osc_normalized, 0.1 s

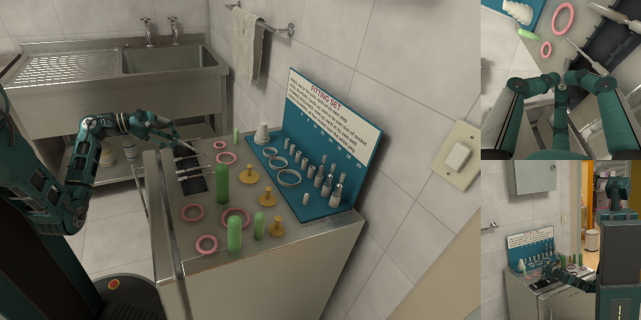R 202 426 89, 66 46 -60, -49 -34 -80, 8, tips 0 -10 152, 12 7 152, -11 7 152. Base. Camera 600 -256 588, -19 77 -61, 97 25 2

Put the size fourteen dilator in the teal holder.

[0.087, 0.016, 0.079, -0.002, 0.032, -0.014, 1.00, 0.000, 0.000, 0.000, 0.000, 0.000, 0.000, -0.006, 0.006, 0.006, 0.000, 0.000, 0.000]
